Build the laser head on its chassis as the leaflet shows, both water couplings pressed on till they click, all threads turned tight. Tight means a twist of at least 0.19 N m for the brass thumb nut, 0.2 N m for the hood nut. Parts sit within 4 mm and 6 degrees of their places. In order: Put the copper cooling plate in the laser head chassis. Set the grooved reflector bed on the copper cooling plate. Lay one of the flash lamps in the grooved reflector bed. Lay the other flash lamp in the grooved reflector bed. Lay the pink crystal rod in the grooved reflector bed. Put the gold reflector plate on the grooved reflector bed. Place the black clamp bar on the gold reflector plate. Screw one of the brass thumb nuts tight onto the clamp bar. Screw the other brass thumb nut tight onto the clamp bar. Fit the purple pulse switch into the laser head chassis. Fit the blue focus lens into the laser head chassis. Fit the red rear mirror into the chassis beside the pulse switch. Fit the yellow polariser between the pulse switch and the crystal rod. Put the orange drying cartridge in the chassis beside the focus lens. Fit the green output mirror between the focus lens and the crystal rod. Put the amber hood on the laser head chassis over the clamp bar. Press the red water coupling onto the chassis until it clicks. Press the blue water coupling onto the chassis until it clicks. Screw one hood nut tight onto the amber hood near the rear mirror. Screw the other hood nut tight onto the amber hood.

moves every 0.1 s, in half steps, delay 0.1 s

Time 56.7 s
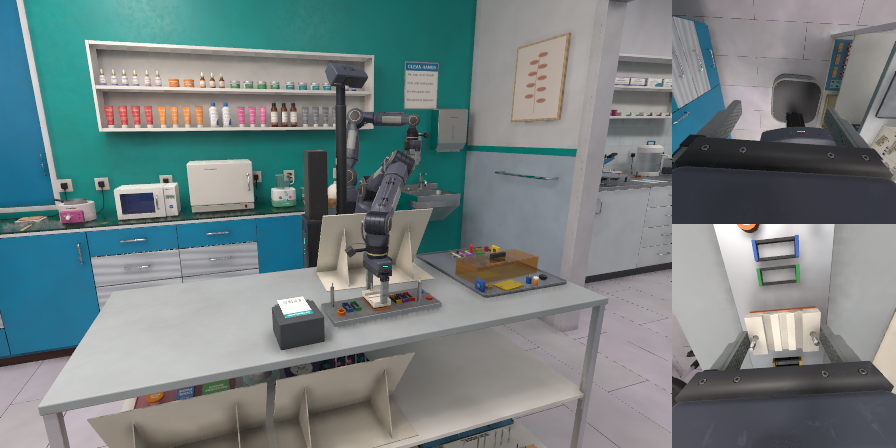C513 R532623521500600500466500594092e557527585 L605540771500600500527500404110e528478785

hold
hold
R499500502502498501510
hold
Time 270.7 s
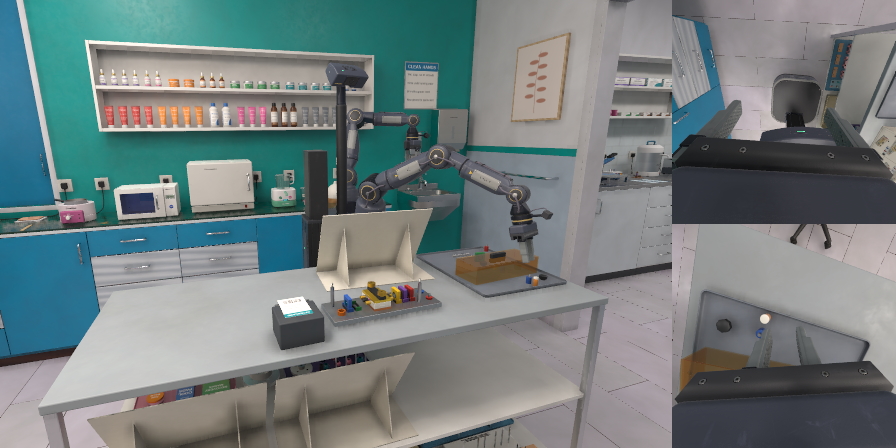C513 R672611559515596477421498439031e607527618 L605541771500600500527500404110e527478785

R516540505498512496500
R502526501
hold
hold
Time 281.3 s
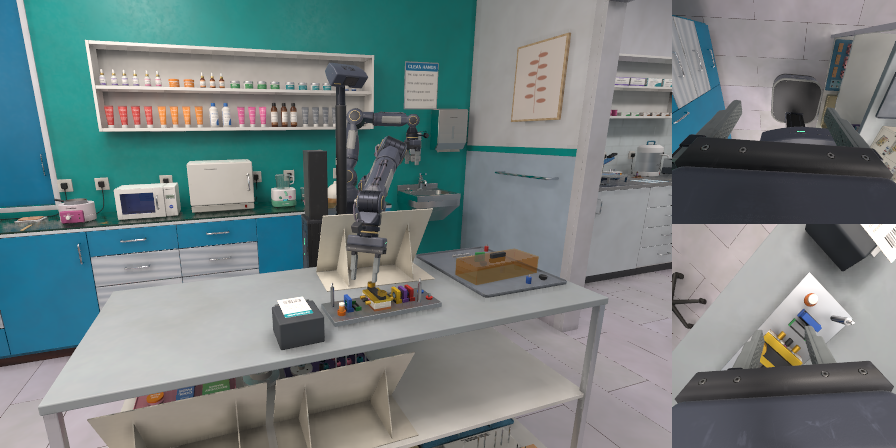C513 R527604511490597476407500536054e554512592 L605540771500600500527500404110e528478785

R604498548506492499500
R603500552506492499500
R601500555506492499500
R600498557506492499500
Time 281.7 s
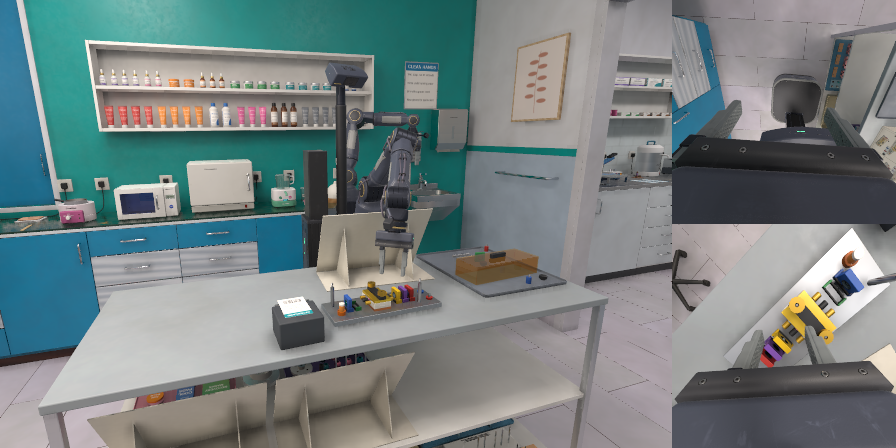C513 R548604521492597479405499531054e563505599 L605540771500600500527500404110e528478785

R600498560506492499500
R599500564506492499500
R595500566504492498500
R594500568504492498500
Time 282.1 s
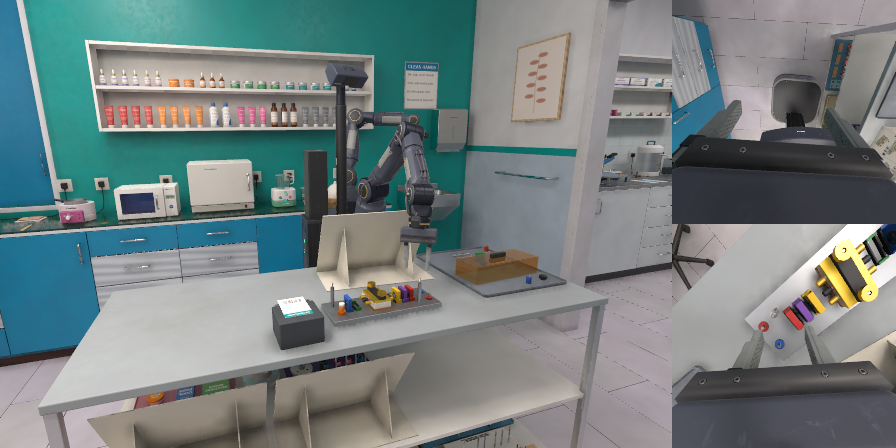C513 R567604532493598482403498526054e569501605 L605540771500600500527500404110e528478785

R589500571506494499500
R589500574506494499500
R589498579507492498500
R584498578506492499500
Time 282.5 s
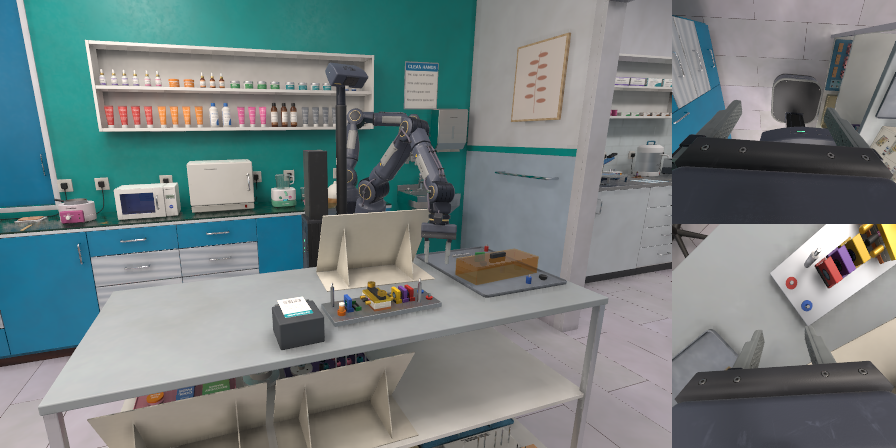C513 R589605549495599485402498520054e575496615 L605541771500600500527500404110e528478785

R581498578504492498500
R584500585504492498500
R579498584506492499500
R579500589506492499500
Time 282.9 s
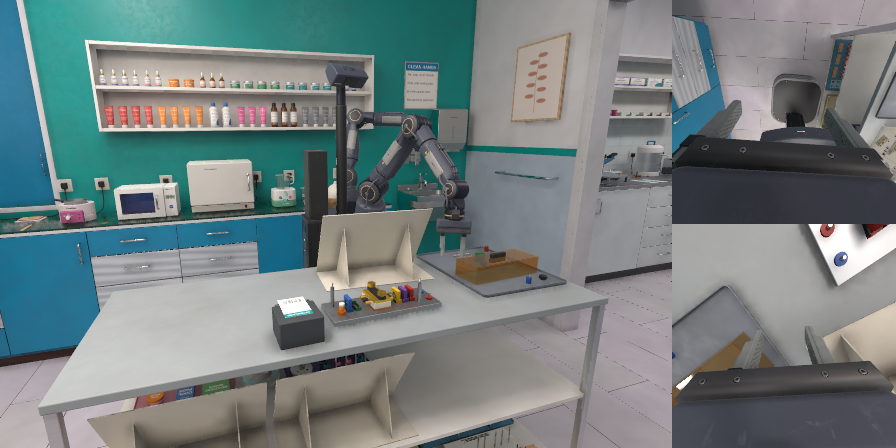C513 R604605564496599487401498515054e578493621 L605541771500600500527500404110e528478785

R576500589507492498500
R575500591507492498500e514494525
R571498588506492499500e515496524
R572498594504492498500
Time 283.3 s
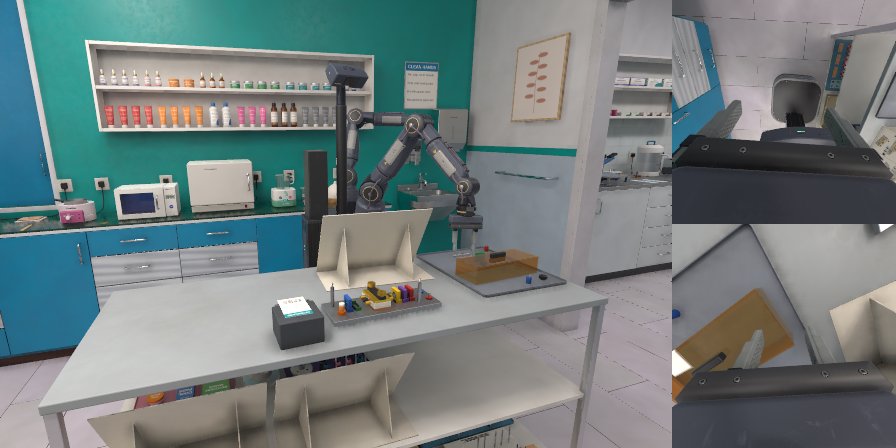C513 R622605584498600492400498509054e583492628 L605540771500600500527500404110e528478785

R571500595504492498500
R568500596506492499500
R567500597506492499500
R565500596506492499500
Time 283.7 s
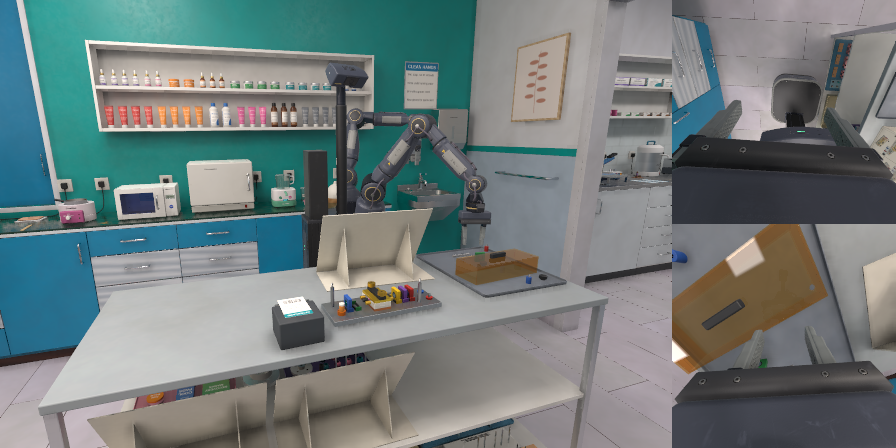C513 R636605604499600495400499503054e588492635 L605541771500600500527500404110e528478785

R563506597504492498500
R561516595504492498500
R552534584504492498500
R538550566506494499500
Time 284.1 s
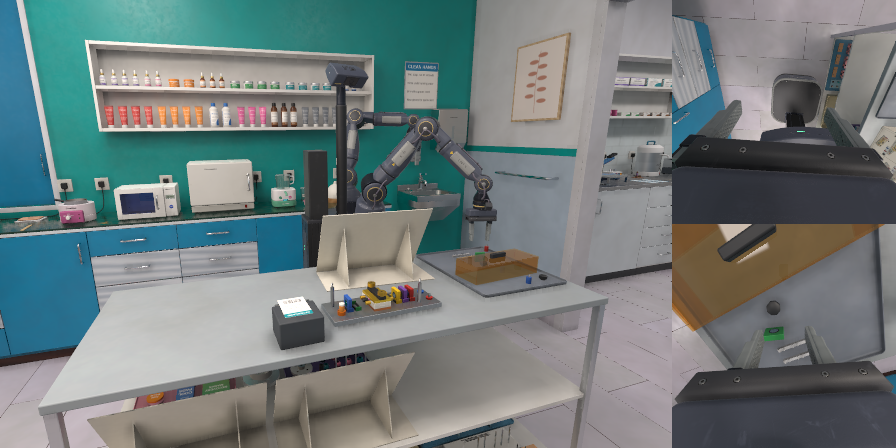C513 R649609623499600497400499497054e596496642 L605541771500600500527500404110e528478785

R520552537504496498500
R507546518
R499526502501498498500
hold
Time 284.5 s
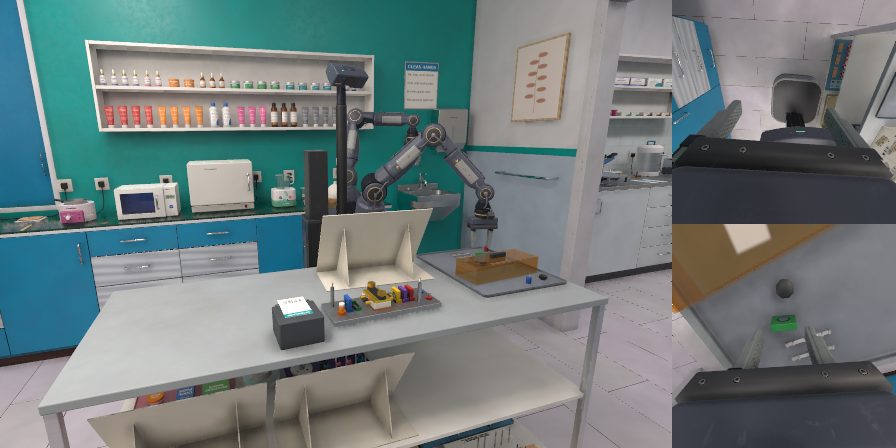C513 R652618628500600499400500495054e602501643 L605541771500600500527500404110e527478785

hold
hold
R499510502500502500496
R500522503
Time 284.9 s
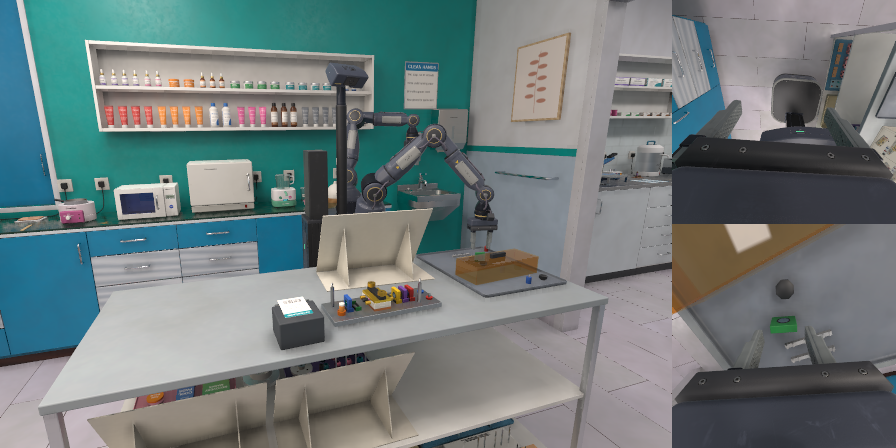C513 R652619628500600500400500495054e602502642 L605540771500600500527500404110e527478785

R499530502
R500530500
R498528499
R497520500
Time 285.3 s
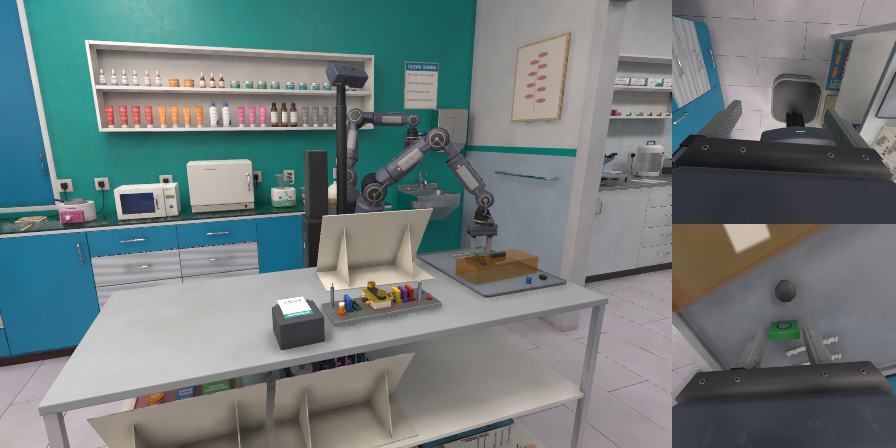C513 R652626628500600500400500496050e605506642 L605541771500600500527500404110e527478785

R497510500
hold
hold
R497496500501500498485
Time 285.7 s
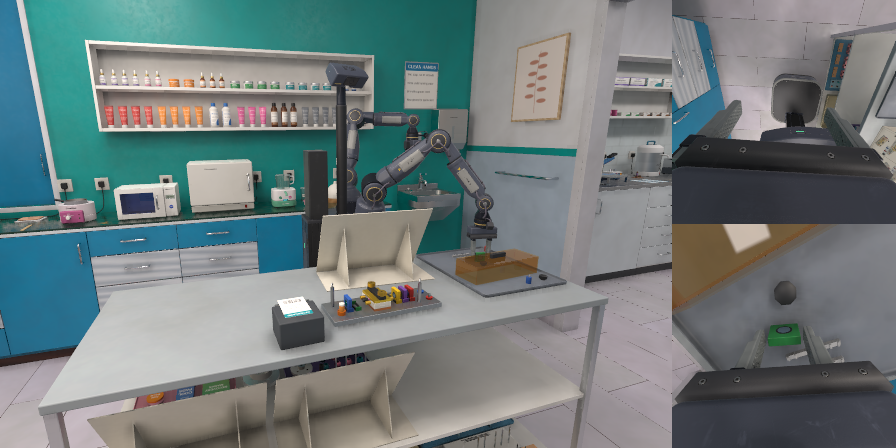C513 R652627628500600500400500496050e606507642 L605541771500600500527500404110e527478785

hold
hold
R499500502
hold
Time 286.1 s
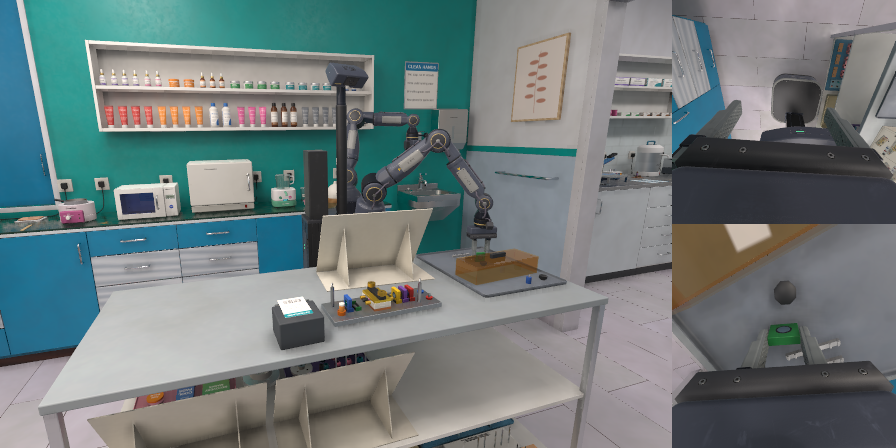C513 R652627628501600500400501496039e606506642 L605540771500600500527500404110e527478785

hold
R499500502500500500494
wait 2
R497472500500502500500
R495444496500506500500
R483418480500512500500
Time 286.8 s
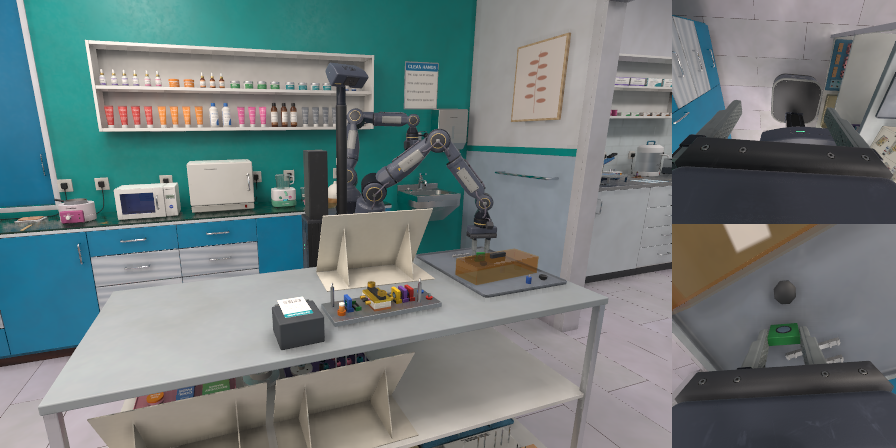C513 R652624628500600500400500497039e603503642 L605541771500600500527500404110e528478785

R467410460500518500500
R452422437500520500500
R439444422500522500500
R430466410499522502500
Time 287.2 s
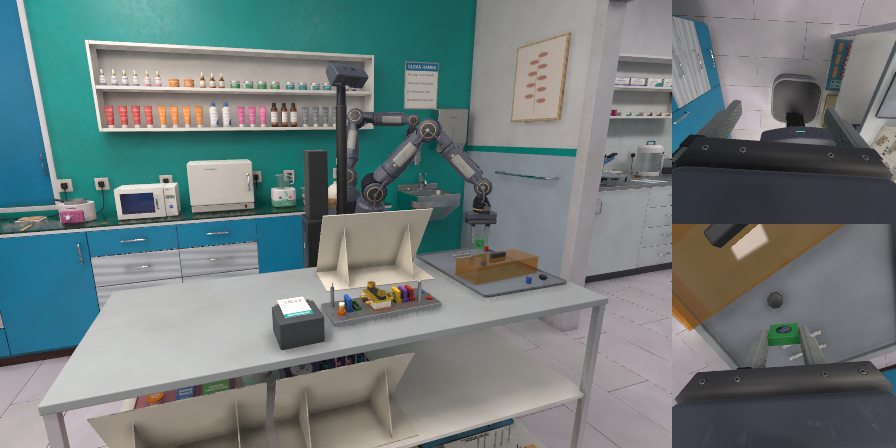C513 R647609620501600500400501507039e594495640 L605540771500600500527500404110e527478785

R428480409499522502500
R424490411500522500500
R421494409500522500500
R420496410500522500500
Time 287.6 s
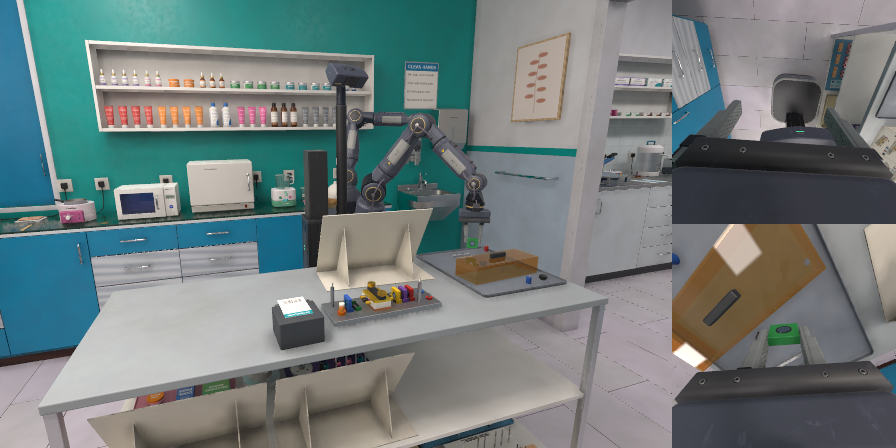C513 R630604599500600500403500525039e584491632 L605541771500600500527500404110e528478785

R420496413500522500500
R419496415499520502500
R418496416499520502500
R415496417500522500500
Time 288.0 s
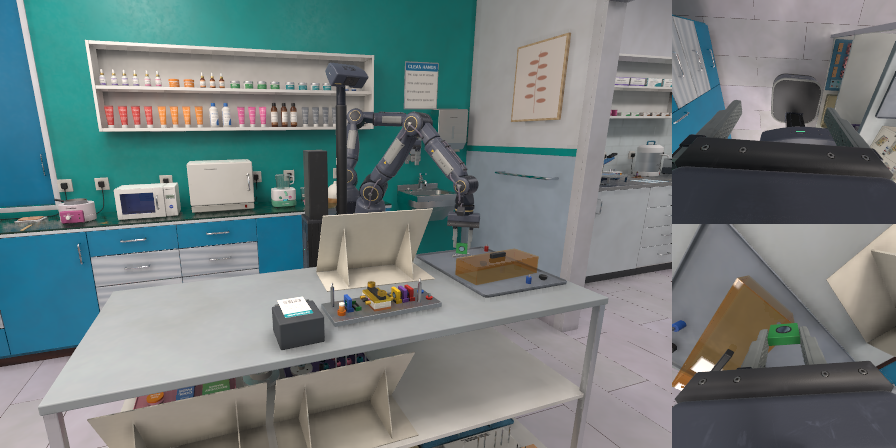C513 R614604581500600500408500539039e579491626 L605540771500600500527500404110e528478785

R411496419500522500500
R410494420500522500500
R410496423499522502500
R411496426497522500500
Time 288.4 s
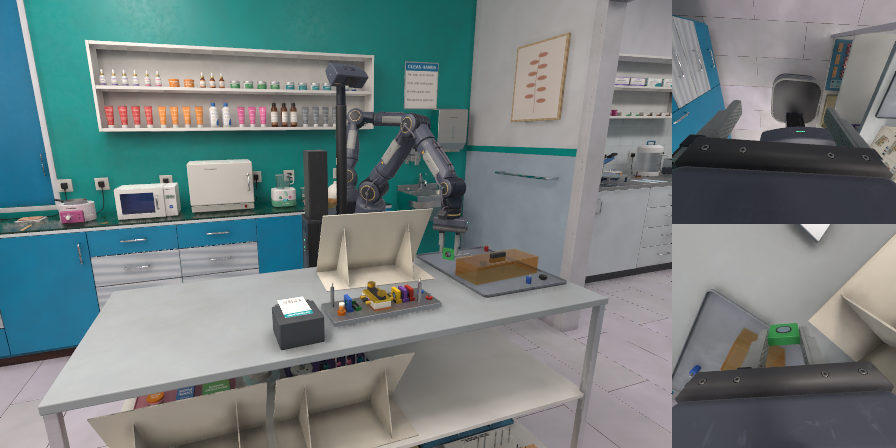C513 R596603564500600500416500554039e576494619 L605540771500600500527500404110e528478785

R409496427498520499500
R405496429500520500500
R402496427500522500500
R401496431500522500500
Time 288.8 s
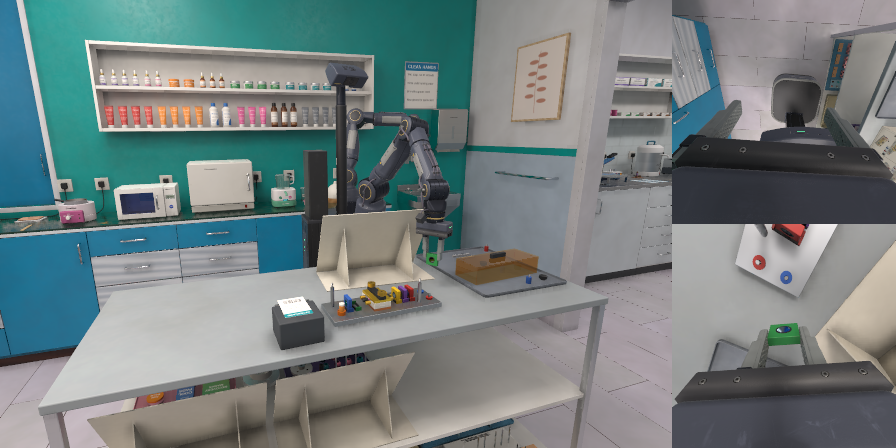C513 R580603551500600500423500564039e574497613 L605541771500600500527500404110e528478785

R399494435500522500500
R398494436499522502500
R400496440497522500500
R394496441497522500500
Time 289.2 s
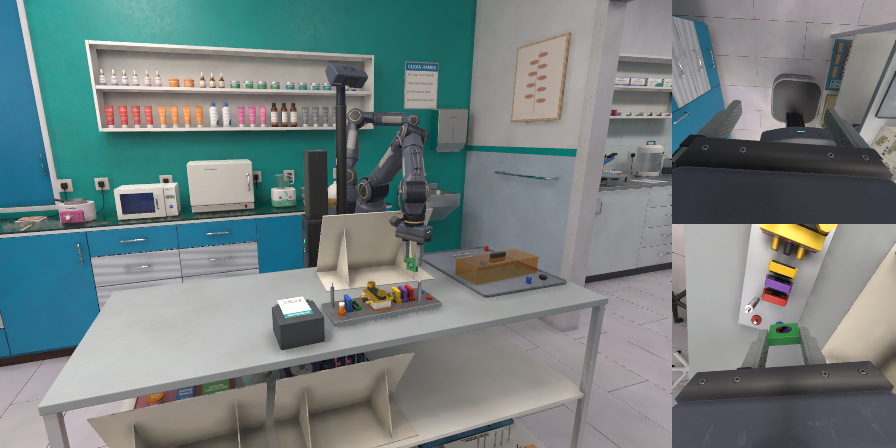C513 R557602535499600500436499577039e568506601 L605540771500600500527500404110e528478785

R393496445498522499500
R394500448500522500500
R391506449500522500500
R395520454500520500500
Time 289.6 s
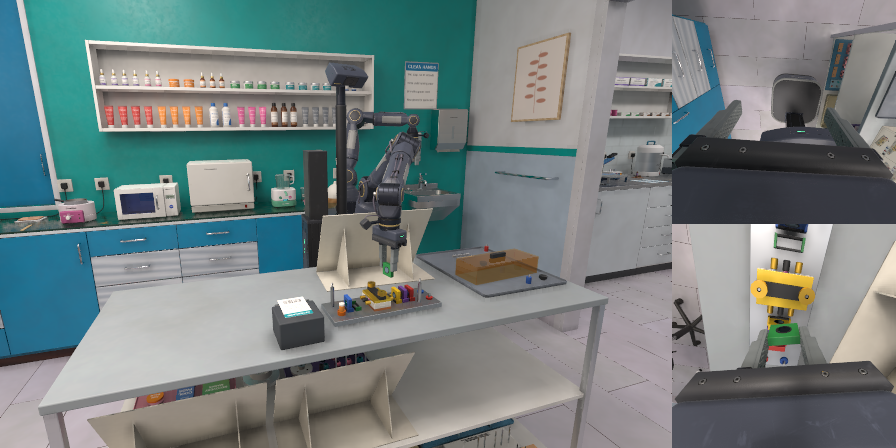C513 R536602523499600500449499586039e559516591 L605540771500600500527500404110e528478785

R398534459500520500500
R423552470497520500500
R447564481497518500500
R472560491497512500500
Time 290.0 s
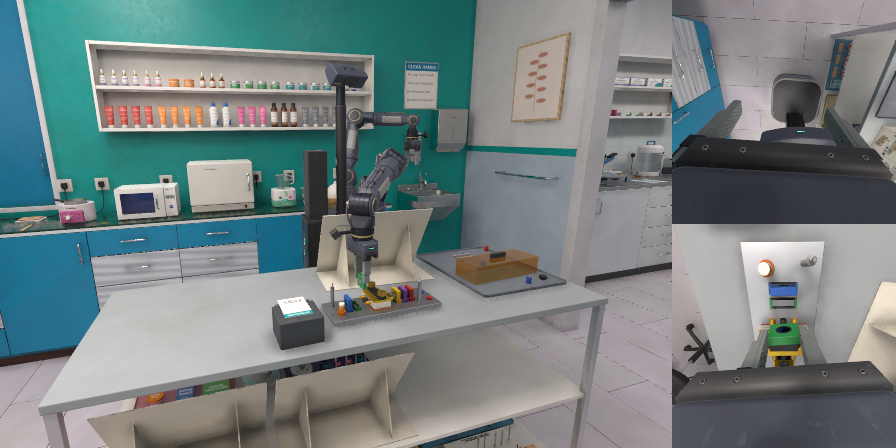C513 R518611516500600500462500592039e548529583 L604540771500600500527500404110e528478785

R490544497500506500500
R499522502
hold
hold
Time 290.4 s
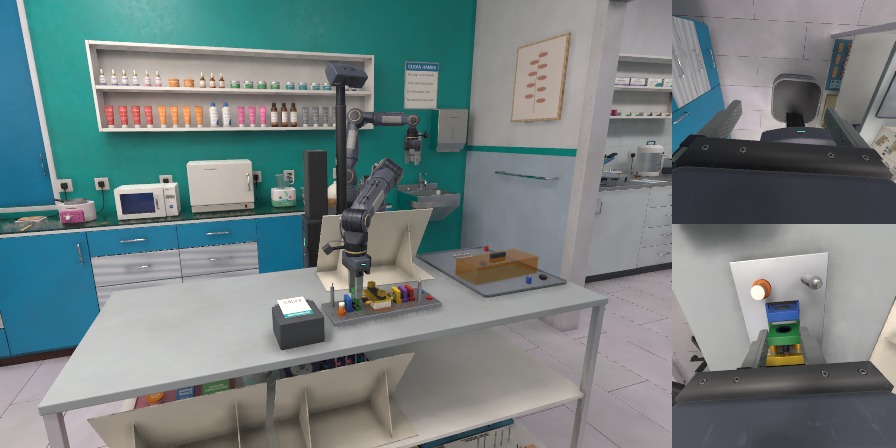C513 R515619515499600500466500594039e546533581 L604540771500600500527500404110e528478785

hold
hold
R502500501
R502502501500500497500
R502504501
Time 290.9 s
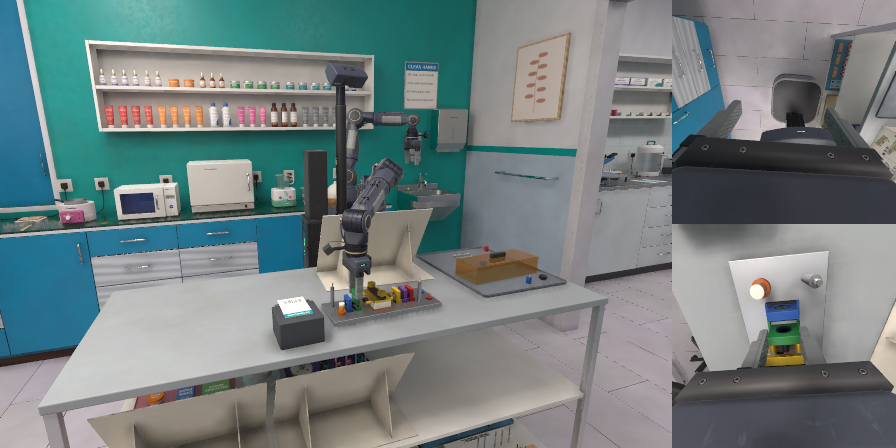C513 R516620515500600500466500594039e546534581 L604540771500600500527500404110e528478785

R499504502
R499504502
R499504502
R499508502
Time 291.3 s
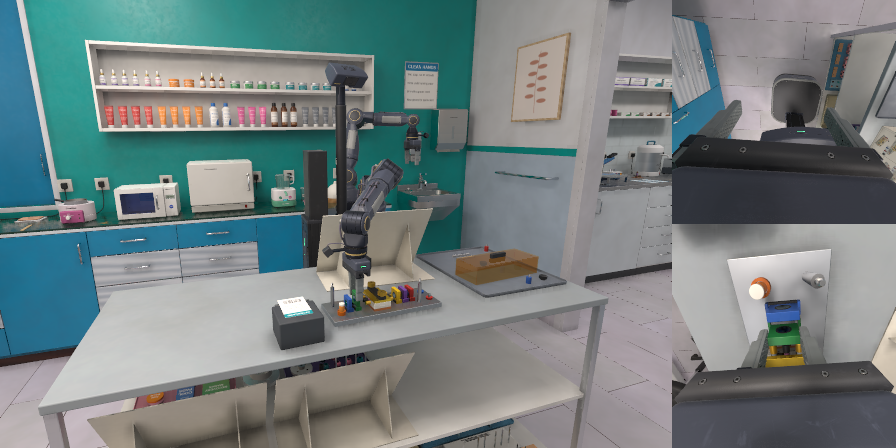C513 R516621515501600500466500594039e546534581 L604540771500600500527500404110e528478785

R499510502
R499510502
R499510502
hold
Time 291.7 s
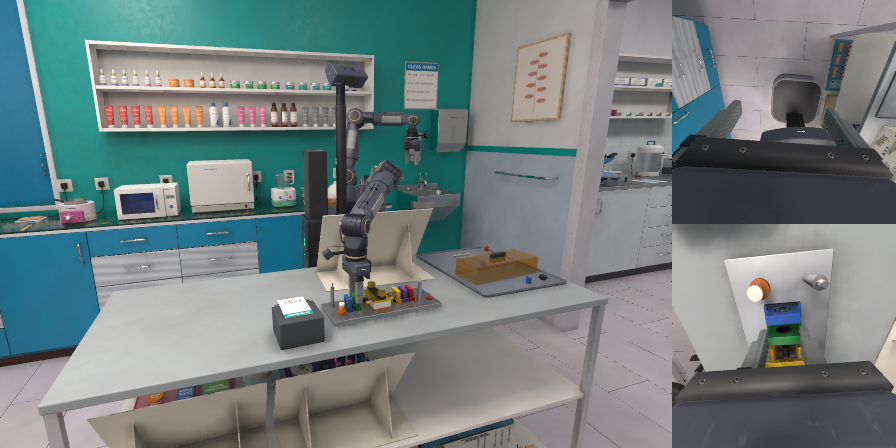C513 R515623515501600500466500594039e546536581 L604540771500600500527500404110e528478785

hold
hold
R499500502500500500511
hold
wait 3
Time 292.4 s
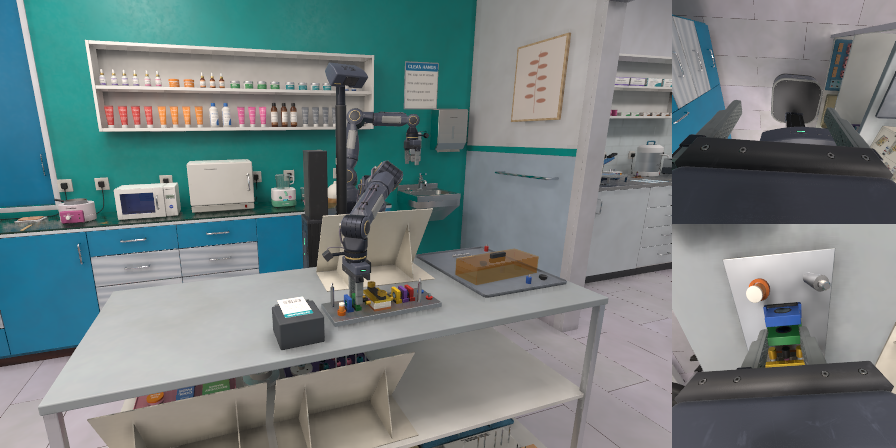C513 R515624515501600500466500594050e546536581 L604540771500600500527500404110e528478785

hold
hold
R500496503
hold
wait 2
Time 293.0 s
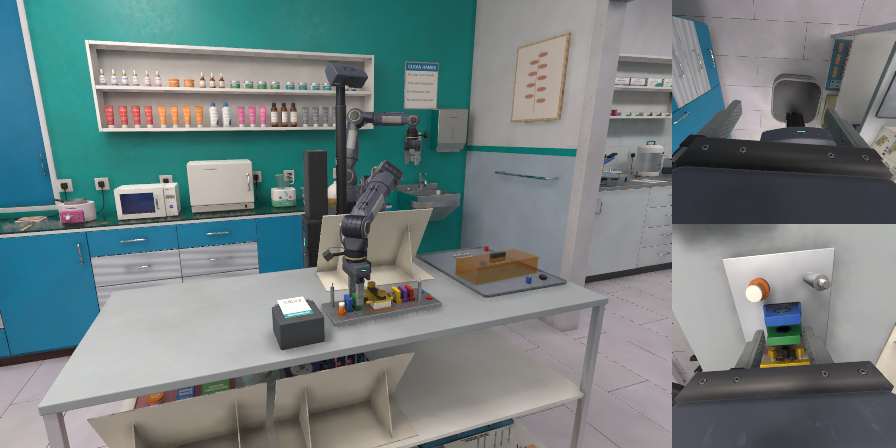C513 R516624515501600500466500594050e546536581 L604540771500600500527500404110e528478785

R499470502
R506444505500500500478
R531430518
R562440537
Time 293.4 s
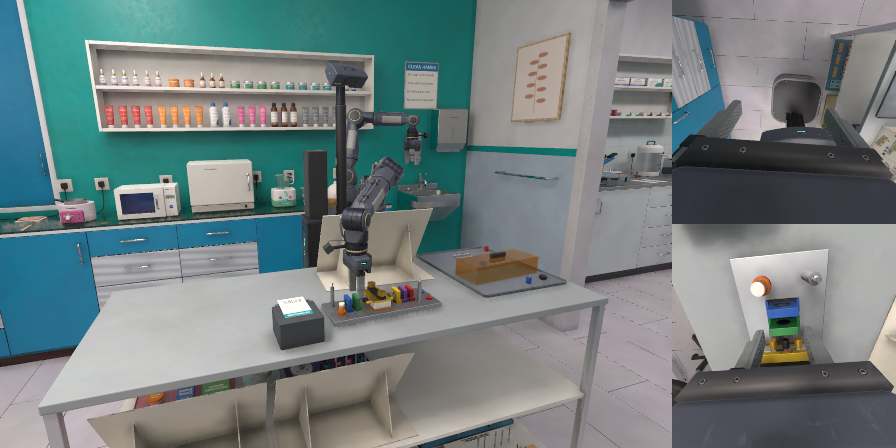C513 R518615516501600500466500594050e549529583 L604540771500600500527500404110e528478785

R584456548
R592476554
R597486555
R598488556500498500500
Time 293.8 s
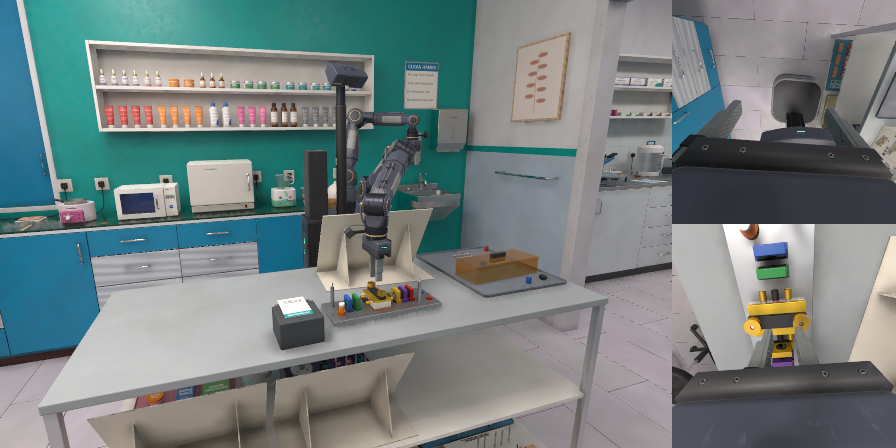C513 R537609526501600500466500594028e561515592 L605540771500600500527500404110e528478785

R598488556
R597488557
R598488556
R597488555
